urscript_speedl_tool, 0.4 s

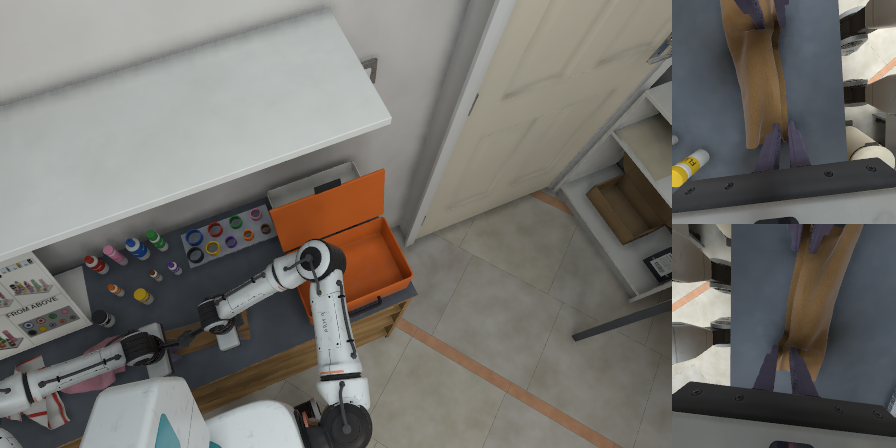R -290 1266 225, -1 100 2, -36 -2 93, 20. L -453 1265 167, -2 100 9, 36 9 -93, 13. Base. Camera 1281, 0 91 40, 100 1 0

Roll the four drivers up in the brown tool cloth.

speedl(in_tool([-0.001, 0.007, 0.000, -0.01, 0.01, 0.00]), a=5) # right
rq_move(226) # right
speedl(in_tool([0.001, -0.002, 0.001, 0.00, -0.01, 0.01]), a=5) # left
rq_move(236) # left
set_base([0.000, 0.000, 0.000])
